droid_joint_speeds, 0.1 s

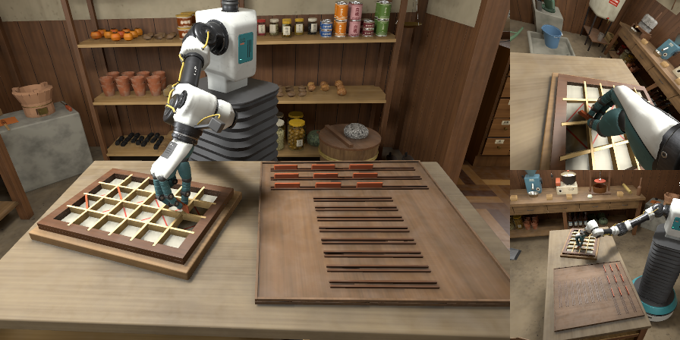R joints 41 47 69 5 -97 77, 464 -677 73, 15 2 -99, -16 -99 -5, 0, tips 15 39 125, 21 54 125, 5 54 124, -9 38 59, -21 38 55. Torso joints 305. Base. Camera 1029 -1068 531, -57 66 -50, 77 64 -3

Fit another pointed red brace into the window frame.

[0.01, 0.00, -0.02, -0.01, 0.01, -0.01, 1.00, 0.000, 0.000, 0.000, 0.000, 0.000, 0.000, 0.000, 0.000, 0.000, 0.000, 0.000, 0.000, 0.000, 0.000, 0.000, 0.000, 0.010, -0.024, -0.38]
